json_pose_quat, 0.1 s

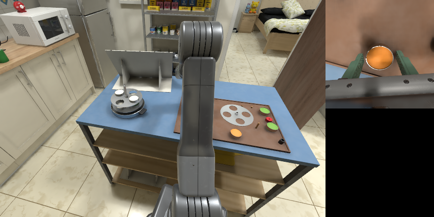R 603 132 30, 0 0 -100, -83 -56 0, 66. Base. Camera -90 32 616, 70 28 -66, 37 -93 0
{"arm": {"position": [0.603, 0.132, 0.030], "rotation": [0.001, -0.883, 0.469, 0.000], "gripper": 0.066}, "base": [0.000, 0.000, 0.000]}

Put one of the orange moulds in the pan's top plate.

{"arm": {"rotation": [0.000, -0.883, 0.469, 0.001], "gripper": 0.031}}
